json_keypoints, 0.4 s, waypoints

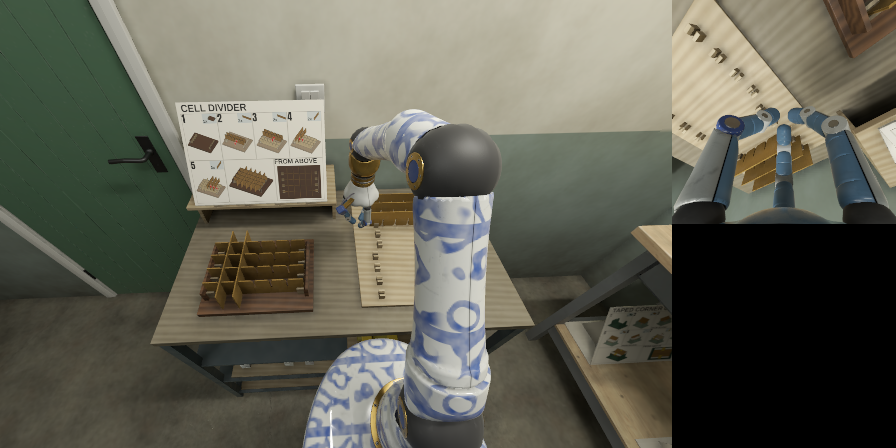R 542 54 156, 0 0 -100, 94 35 0, 12, tips 0 -14 147, 12 7 147, -12 7 146. Base. Head -3 49. Camera 18 147 741, 66 -3 -75, -5 -100 0
{"arm": {"points": [542.2, 53.5, 276.5, 527.0, 48.2, 156.5, 557.2, 59.6, 156.5], "thumb": [0.0, -14.4, 146.9], "index": [12.1, 6.9, 146.6], "middle": [-12.1, 7.1, 146.5]}, "base": [0.0, 0.0, 0.000], "head": [-0.051, 0.850]}

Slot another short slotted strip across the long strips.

{"arm": {"points": [617.7, -72.7, 273.6, 602.3, -73.5, 153.5, 634.5, -73.4, 153.7], "index": [11.7, 7.7, 146.2], "middle": [-12.2, 7.1, 146.5]}}
